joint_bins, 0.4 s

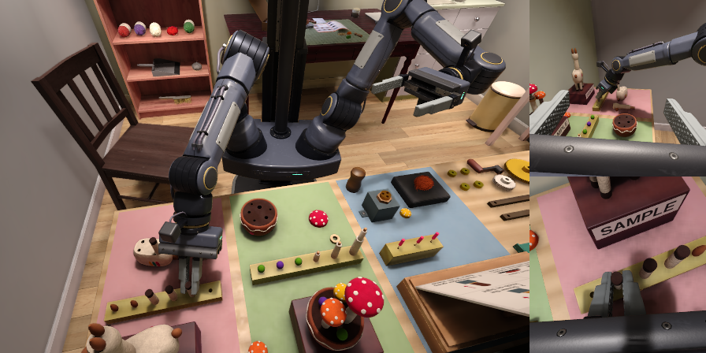R joints -41 50 -62 78 37 34 161, 676 -214 55, 61 -6 -79, -9 -100 0, 10. L joints -1 -9 -20 102 65 83 73, 392 199 315, 38 -92 -7, -92 -37 -13, 110. Torso joints 274. Base. Camera 881 -75 591, -69 1 -73, -1 100 2

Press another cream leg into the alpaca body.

116 110 111 119 114 155 132 0 128 128 128 128 128 128 128 255 128 128 128 128
